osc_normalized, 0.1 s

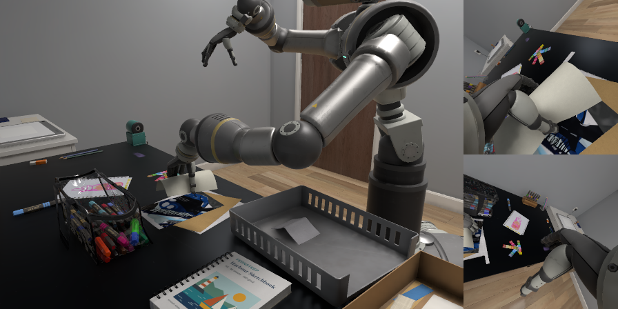R 579 -136 391, 0 0 -100, 100 0 0, 81, tips 13 -10 103, 18 89 104, 3 90 105, -11 90 102, -24 88 86. L 652 122 65, -1 2 -100, -65 76 2, 68, tips 13 0 105, 17 -80 105, 3 -80 105, -11 -75 102, -23 -76 91. Camera 393 1075 467, 12 -94 -30, -99 -12 -3

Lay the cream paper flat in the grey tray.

[0.000, 0.000, 0.000, 0.000, 0.000, 0.000, -1.00, 0.000, 0.000, 0.000, 0.000, 0.000, 0.000, 0.000, 0.000, 0.000, 0.000, 0.000, 0.000, 0.000, 0.000, 0.000, -0.094, 0.057, 0.057, 0.000, 0.000, 0.000, -0.63, 0.000, 0.000, 0.000, 0.000, 0.000, 0.000, 0.000, 0.000, 0.000, 0.000, 0.000, 0.000, 0.000, 0.000, 0.000]
